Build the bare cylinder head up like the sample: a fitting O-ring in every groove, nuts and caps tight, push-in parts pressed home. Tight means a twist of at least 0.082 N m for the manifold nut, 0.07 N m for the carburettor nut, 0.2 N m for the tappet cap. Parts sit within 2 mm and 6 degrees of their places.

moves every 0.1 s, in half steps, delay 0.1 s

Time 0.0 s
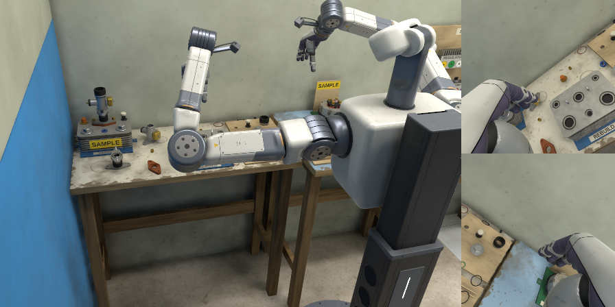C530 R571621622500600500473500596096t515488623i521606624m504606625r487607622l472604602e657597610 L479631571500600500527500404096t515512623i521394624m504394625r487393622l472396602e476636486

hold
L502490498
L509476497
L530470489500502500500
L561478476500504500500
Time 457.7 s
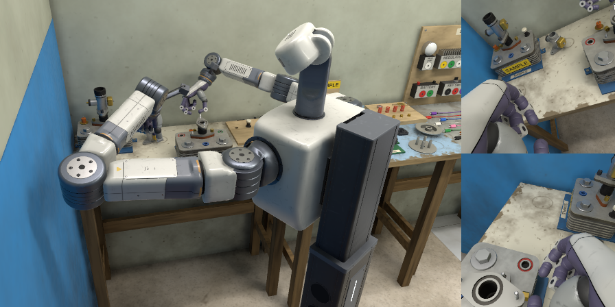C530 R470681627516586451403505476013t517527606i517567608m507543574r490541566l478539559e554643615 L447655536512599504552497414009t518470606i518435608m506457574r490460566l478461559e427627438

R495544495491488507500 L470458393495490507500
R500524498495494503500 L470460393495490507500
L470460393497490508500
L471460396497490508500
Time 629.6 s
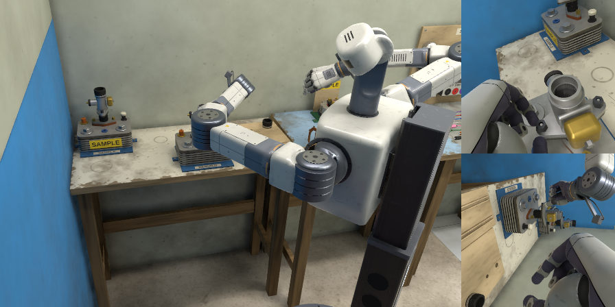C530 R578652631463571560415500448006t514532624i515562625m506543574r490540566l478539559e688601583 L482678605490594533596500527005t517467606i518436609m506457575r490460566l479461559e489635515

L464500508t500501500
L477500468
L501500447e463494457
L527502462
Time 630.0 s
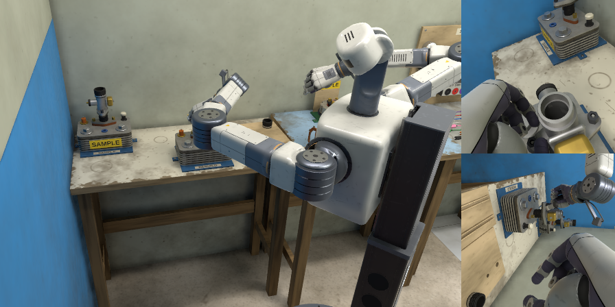C530 R579652631463571560415500448006t514532624i515562625m506543574r490540566l478539559e688601583 L478678606491594533597500526008t520470608i518438608m506457575r490460566l479461559e489635516

L532500489t497496498
L523500530
L497500552
L475500540
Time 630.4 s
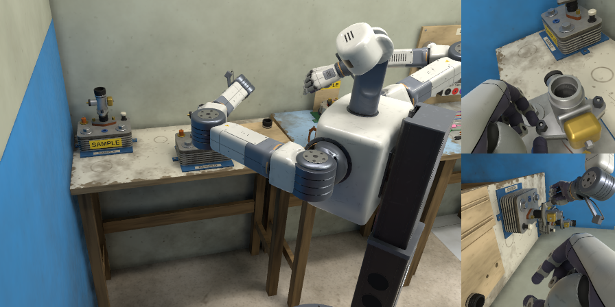C530 R579652631463571560415500448006t514532624i515562625m506543574r490540566l478539559e688601583 L482678605490594533596500527006t517467606i518436609m506457575r490460566l479461559e489634515

L464502508
L475500467t501501500
L501500447
L527500462
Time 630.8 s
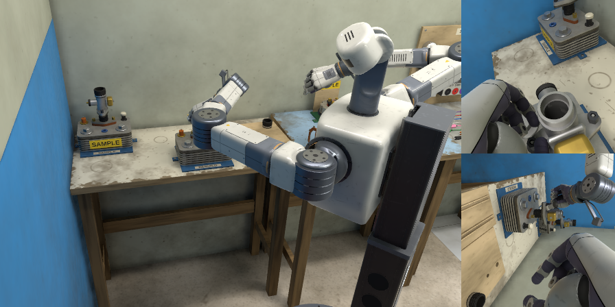C530 R579652631463571560415500448006t514532624i515562625m506543574r490540566l478539559e688601583 L478679606491594533596500526008t521470608i518438608m506457575r490460566l479461559e489635516

L534500490t496496498e503496505
L521498530t498498499e525494529
L497500552e534492536
L475502538
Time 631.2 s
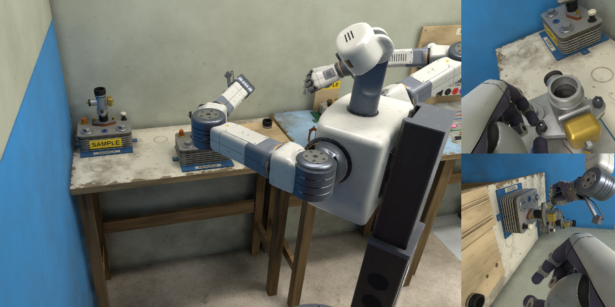C530 R579652631463571560415500448006t514532624i515562625m506543574r490540566l478539559e688601583 L482678605490594533596500527006t517467606i518436609m506457575r490460566l479461559e489634516

L466502508
L477498468
L501498447t501500500
L527500462
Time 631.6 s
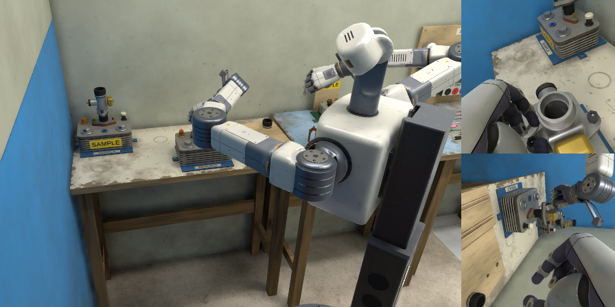C530 R579652631463571560415500448006t514532624i515562625m506543574r490540566l478539559e688601583 L478679606491594533596500526008t520470608i518438608m506457575r490460566l479461559e489634516

L532500489t497496498
L521500530
L497502552
L475502540
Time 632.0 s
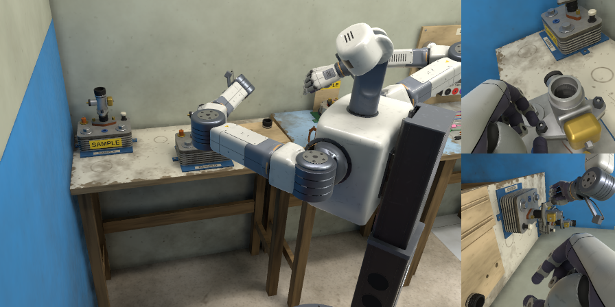C530 R578652631463571560415500448006t514532624i515562625m506543574r490540566l478539559e688601583 L482678605490594533596500527005t517467606i518437609m506457575r490460566l479461559e489635515

L466502508
L477500468t501501500e471492469
L501498447e463494457
L527500462e480496476
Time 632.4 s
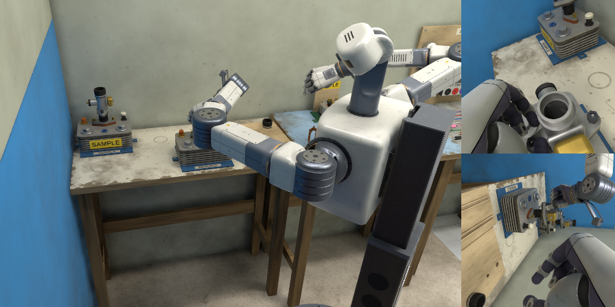C530 R579652631463571560415500448006t514532624i515562625m506543574r490540566l478539559e688601583 L478679606491594534596500526007t521470608i518438608m506457575r490460566l479461559e489634516

L535500484t496496498e500502500
L528500501
L513502504
hold
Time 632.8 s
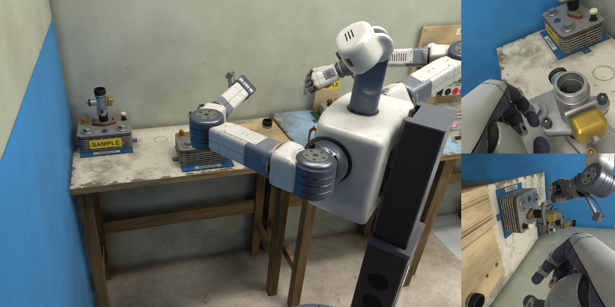C530 R579652631463571560415500448006t514532624i515562625m506543574r490540566l478539559e688600583 L483679602491594533596500527005t518467606i518438608m506457575r490460566l479461559e488634514

hold
hold
L493498527
L483500550
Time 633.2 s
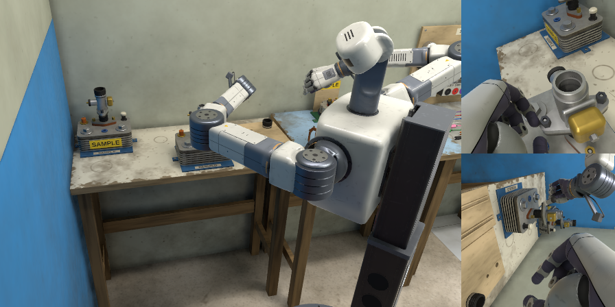C530 R579652631463571560415500448006t514532624i515562625m506543574r490540566l478539559e688600583 L483679603491594533596500527004t518467606i518438608m506457575r490460566l479461559e488634514

L472500542
L466502510
L477498468t500501500
L499498447
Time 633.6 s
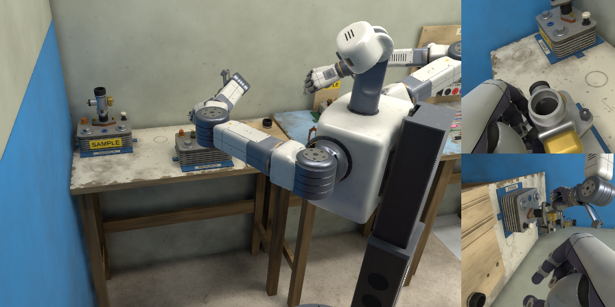C530 R579652631463571560415499448006t514532624i515562625m506543574r490540566l478539559e688600583 L478679608491594533596500527005t517468607i518438608m506457575r490460566l479461559e491635518

L527500462
L534500490t497496498e503496505
L523500530e524492526
L497500552
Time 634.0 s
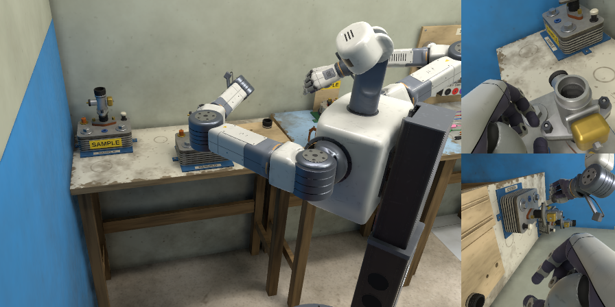C530 R578652631463571560415500448006t514532624i515562625m506543574r490540566l478539559e688600583 L482679603491594533596500527005t518468607i518438608m506457575r490460566l479461559e487635514

L473500538500496498500
L464500506500492500500
L479500466500488500500
L505500448500488500500
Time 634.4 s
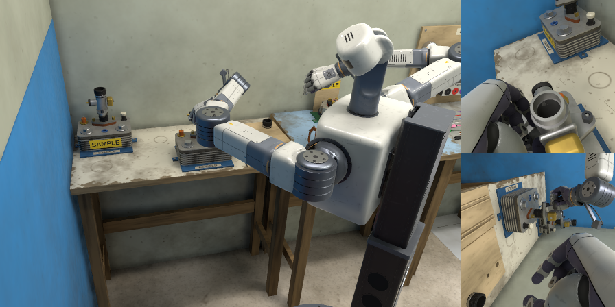C530 R579652631463571560415500448006t514532624i515562625m506543574r490540566l478539559e688601583 L477679608490594533595500531005t517467607i518438608m506457575r490460566l479461559e491634518

L528500466500488500500t499499499
L536500494500488500500t497498497i500498500
L521500532500488500500
L491502551500488500500t500499500i500501500
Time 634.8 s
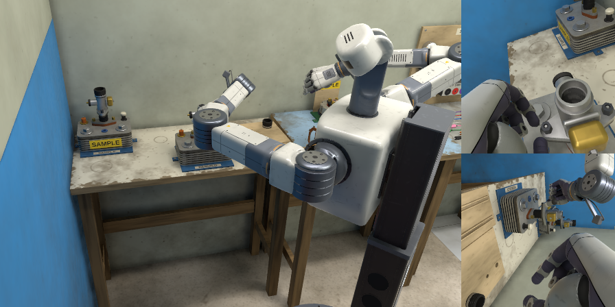C530 R579652631463571560415500448006t514532624i515562625m506543574r490540566l478539559e688601583 L482678603487594532592500538006t518468606i518438608m506457575r490460566l479461559e490635517

L468502533500488500500t500497499i500505498m500500499r500500499e531494530
L464502500500490500500t501491497i502512495m500500497r500500497l500499498e502490502
L480500464t504486494i503514493l501500497e472498475
L508500451500496500500t503488495m500500497r500500497l501499497e464504463
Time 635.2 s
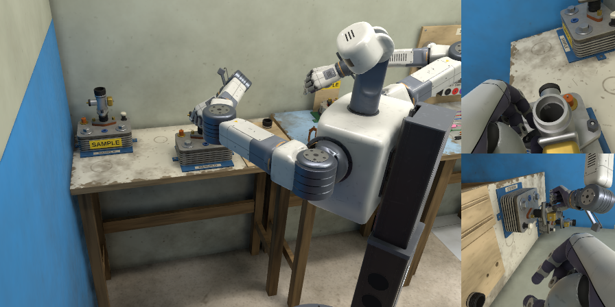C530 R579652631463571560415500448006t514532624i515562625m506543574r490540566l478539559e688600583 L477679607484594531589500545000t517464605i519444605m506457573r490460564l478461558e496634522

L530500467t497503501i498493504m500500502r500500502l500500502
L541504495t493508503r500500502l500500502
L528502523t488511504i498492504l500501502
L508502538t486513504i499497501r500500501l500500501
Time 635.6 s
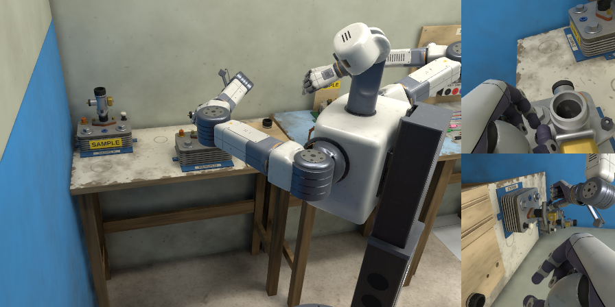C530 R578652631463572559415500448006t514532624i515562625m506543574r490540566l478539559e688601583 L480678605484594531588500547000t527460604i519441607m506457574r490460565l479461559e493635520

L478502525t490507502r500500501
L464504500500504500500t499499500i500503499
L477504468500510500500t503496499
L507500450502518500500e444498446
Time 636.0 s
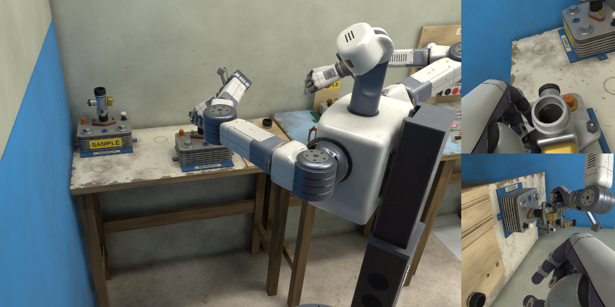C530 R579652631463571560415499448006t514532624i515562625m506543574r490540566l478539559e688601583 L477679607485594530589500545006t515469607i518439608m506457574r490460566l478461560e496635523

L532498465500524500500t502496498e460498459
L536498490500524500500t497493497e483496483
L519500530500524500500t499496498e505494505
L495502552500524500500t499500500
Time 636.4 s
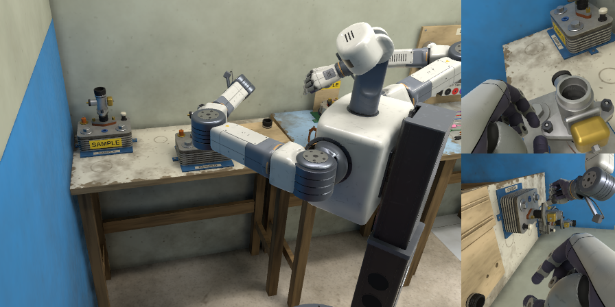C530 R579652631463571560415500448006t514532624i515562625m506543574r490540566l478539559e688601583 L483678603490594533595500531003t518466606i518440608m506457574r490460566l478461560e489635515

L474500546500526500500i500501500
L467504517500526500500
L472500473500524500500
L492498450502524500500
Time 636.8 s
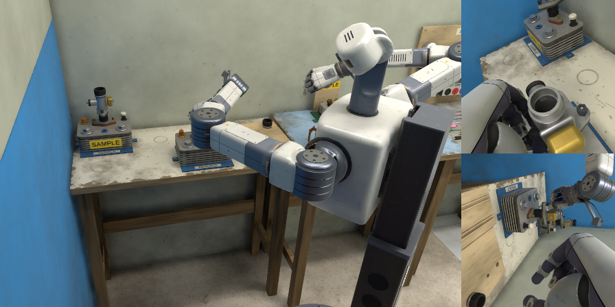C530 R579652631463571560415499448006t514532624i515562625m506543574r490540566l478539559e688601583 L478679608495594534599500514003t517467606i518440607m506457574r490460566l478461560e488634515

L518500456500524500500
L528500478500522500500
L525498521500516498500t497498498
L512502547500504498500t499501499i500498500
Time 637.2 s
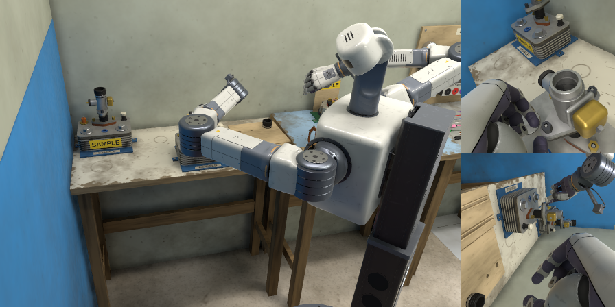C530 R578652631463571560415500448006t514532624i515562625m506543574r490540566l478539559e688601583 L482678602500594535600500498004t518467606i518439608m506457574r490460566l478461560e481635506

L498502534500488500500t500502500i500499500e523494530
L490502500500476500500
L487496483500480500500
hold
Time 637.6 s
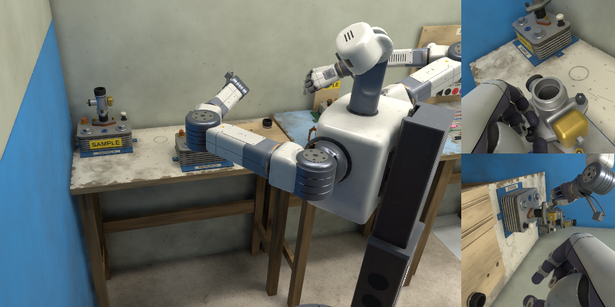C530 R579652632463571560415499448006t514532624i515562625m506543574r490540566l478539559e688601583 L481679606498594534600500508006t517468606i518437608m506457574r490460566l478461560e485634511

L496500497500498500500
L500502502
hold
hold
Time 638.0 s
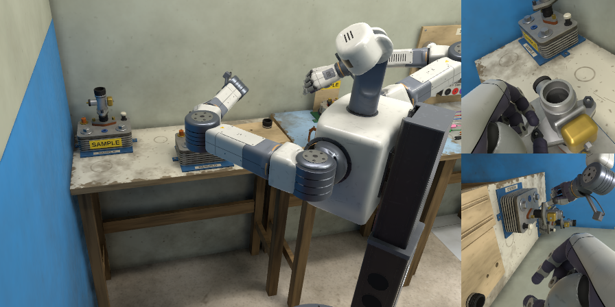C530 R579652631463571560415500448006t514532624i515562625m506543574r490540566l478539559e688601583 L480679606497594534600500509007t517469606i518437608m506457574r490460566l478461560e485634511

L500500498500496500500
L500500500500490500500
L502500500502482502500
L502500500502478502500
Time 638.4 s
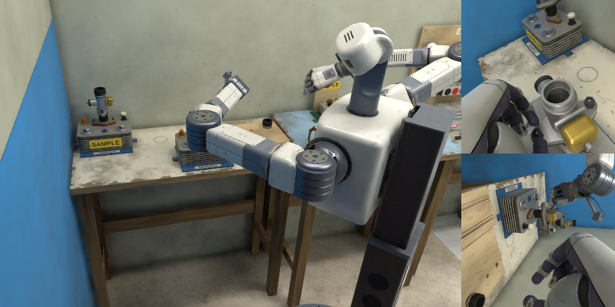C530 R579652631463571560415500448006t514532624i515562625m506543574r490540566l478539559e688601583 L480679605495594534599500514007t517469606i518437608m506457574r490460566l478461560e486634512

L502500500502472502500
L500500500504466503500
L502502500506464503500
L502502500506464503500
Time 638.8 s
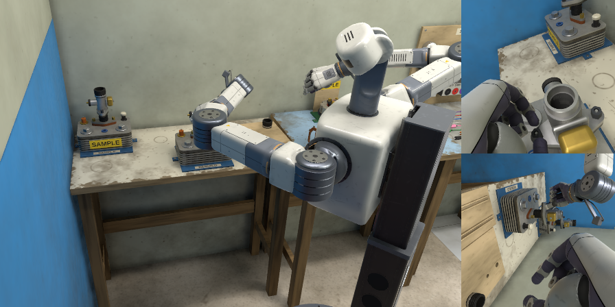C530 R579652631463571560415500448006t514532624i515562625m506543574r490540566l478539559e688601583 L480679605485593535593501537007t517469606i518437608m506457574r490460566l478461560e491635518

L502500500506468501500
L500498500506472501500e523498522
L500500498504480501500
L500500500504486503500t500496500i500505500
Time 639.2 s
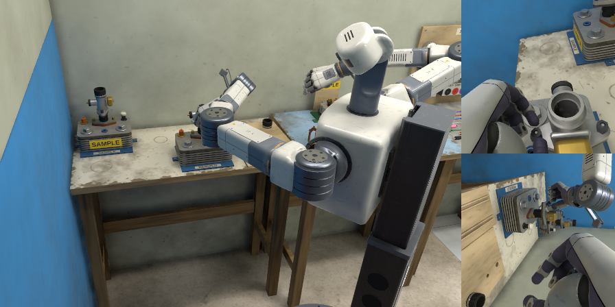C530 R579652631463571560415500448006t514532624i515562625m506543574r490540566l478539559e688601583 L480678606478591535584500554007t517469606i518437608m506457574r490460566l478461560e495636521

L500502500502492502500t500495500
Li500505500
L500500500500500500500t500502500i501505500
Lt501495497i502507496m500500499r500500499l501500499
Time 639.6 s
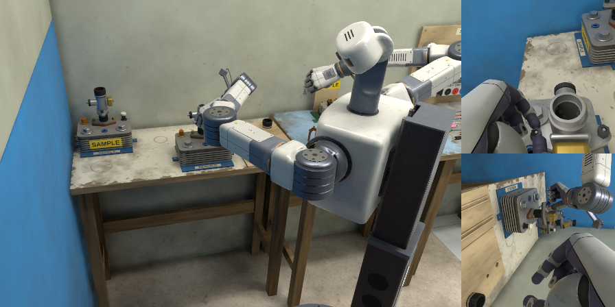C530 R579652631463571560415500448006t514532624i515562625m506543574r490540566l478539559e688600583 L480678606475591535582500558002t517466607i518441608m506457574r490460566l478461560e496636523

L498500500500502498500t502486492i503514491m500500497r500500497l501500497
L500500500500504500500t503478486i504519485
L500500500500506500500m500500497r500500497
L500500500500510500500t502478486i504521485m500500497r500500497l501500498
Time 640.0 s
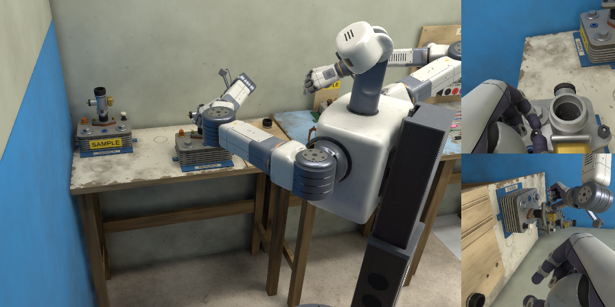C530 R579652631463571560415500448006t514532624i515562625m506543574r490540566l478539559e688600583 L480679606476591535583500556000t518465606i519443608m506457571r490460563l479461557e496636522

L500500500500514500500m500500497l501500498
L500500500500514500500m500500497r500500497l500500498
L500500500500510500500t502478485m500500497l500500498
Lm500500497r500499497l500500498
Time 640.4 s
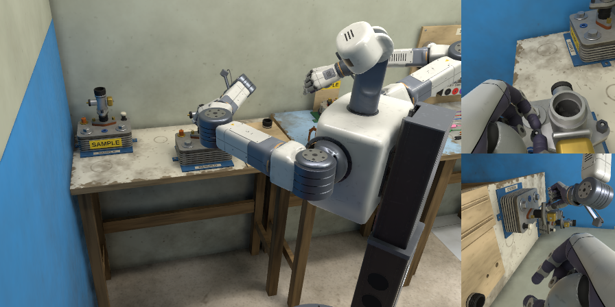C530 R579652631463571560415500448006t514532624i515562625m506543574r490540566l478539559e688600583 L480678606479591537587500549000t518465607i519443608m506457567r490460560l479460555e494636520

hold
L500500500500502498500m500499498r500499498l500499498
hold
hold
Lt501482489i503518488m500499499r500499499
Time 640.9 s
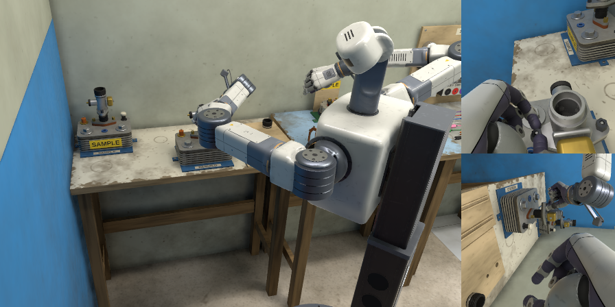C530 R579652631463571560415500448006t514532624i515562625m506543574r490540566l478539559e688600583 L480678606480591537588500548001t519465607i519443608m506456564r490459557l479460552e493636520

Lt500493496i501507496m500500499
Lt500501500i500499500m500501500r500500501
Lt500503500i499497500m500501501r500501501
Lt500505500i499496500
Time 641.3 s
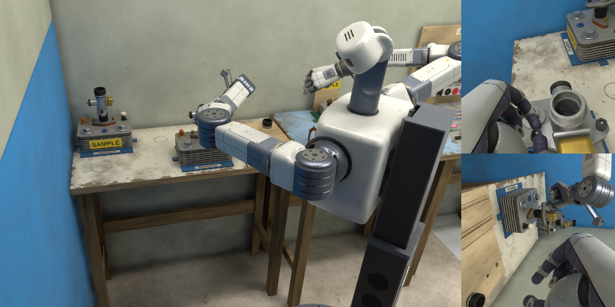C530 R579652631463571560415500448006t514532624i515562625m506543574r490540566l478539559e688600583 L480678606480591537588500548002t518466607i519442609m506456564r490459557l478459552e493636520

Li500497500
Lt500501500i500497500m500500502r500500501l500500502
Lm500500505r500500502l501502503
Lt499499500m500500506r500499504l500501505
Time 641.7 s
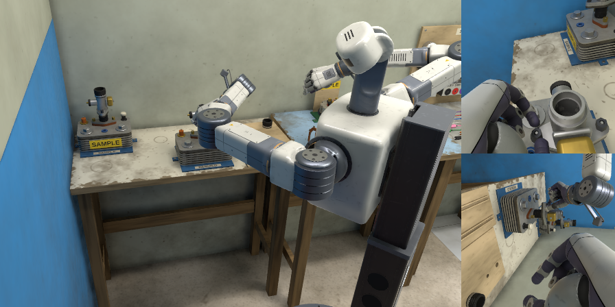C530 R579652631463571560415500448006t514532624i515562625m506543574r490540566l478539559e688600583 L480678606480591537588500548008t518470607i518438609m506456565r490459558l478460552e493636520

Lm500500506r500500504l500501503
Lm500500505r500500504
Li500500499l500500502
Lm500500502r500500502
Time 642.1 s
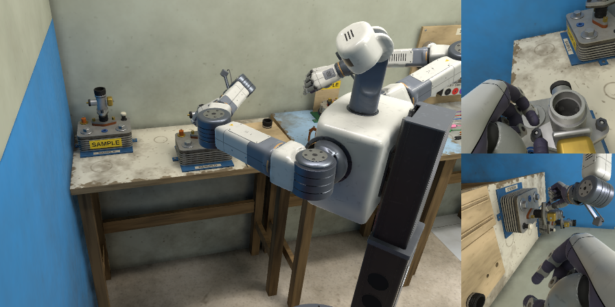C530 R579652631463571560415500448006t514532624i515562625m506543574r490540566l478539559e688600583 L480678606480591537588500548007t518469607i518437609m506457573r490459563l478461556e493636520

Lr500500502
Ll501500502
hold
Lr500501501
hold
L497500504496498499500t500499499i500501499
L492500513489492494500t500494498i500505498m500500498r500500498l500500499
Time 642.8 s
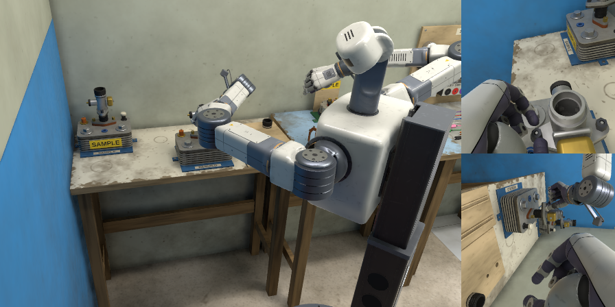C530 R579652631463571560415500448006t514532624i515562625m506543574r490540566l478539559e688600583 L480678606480591537588500548007t518469606i518437608m506457574r491460566l479461560e493636520

L487500516485490491500t500498499i500502499m500500501r499500500l499500500
L480500509t501493497i501506498m500500498r499499498l500500498
L484500487t502490495i502509496m500500497r500500497l501500497
L502502464t503489495l501499497
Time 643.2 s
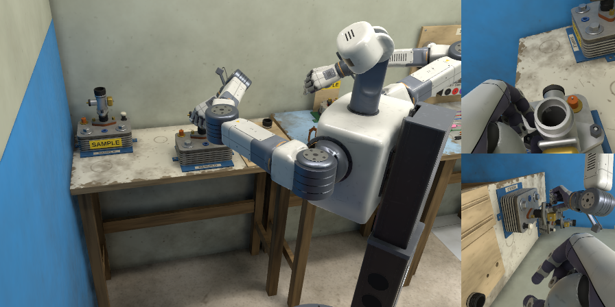C530 R579652631463571560415500448006t514532624i515562625m506543574r490540566l478539559e688600583 L478678607483594530586500551001t516465605i519442606m506457573r490460565l478461558e498635524

L521502459t500502502i499496503m500500502r500500502l500500502e472502477
L538504480t496507504m500500502r500500502l500500502e496498499
L537504508t492509504i498493504m500500502r500500502
L522504536t489510503m500500502r500500501l500500501
